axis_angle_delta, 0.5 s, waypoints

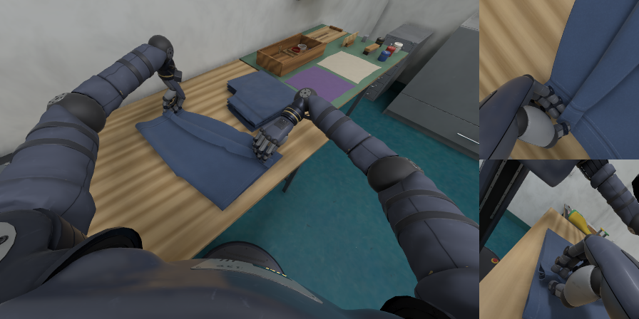R 450 -5 25, -39 26 -89, -73 50 47, 11, tips 15 35 123, 21 61 125, 4 61 125, -13 60 122, -28 64 110. L 597 414 29, -47 49 -74, -61 43 67, 13, tips 16 -34 124, 21 -62 125, 4 -61 125, -13 -62 122, -29 -65 110. Base. Head 12 56. Camera 120 15 487, 55 12 -83, 21 -98 0

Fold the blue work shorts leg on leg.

right position: -0.5 0.3 0.4; rotation: 0.87 0.49 0.08 0.1; gripper: 2.9; thumb: 0.0 -1.0 0.1; index: 0.0 0.8 0.0; middle: 0.0 0.8 0.0; ring: 0.0 0.9 0.0; little: 0.1 0.7 -0.1
left position: -0.4 0.3 0.4; gripper: 2.9; thumb: -0.1 1.0 0.1; index: 0.0 -0.7 0.0; middle: 0.0 -0.8 -0.1; ring: 0.1 -0.7 0.0; little: 0.1 -0.6 -0.1
base: 0.0 0.0 0.0
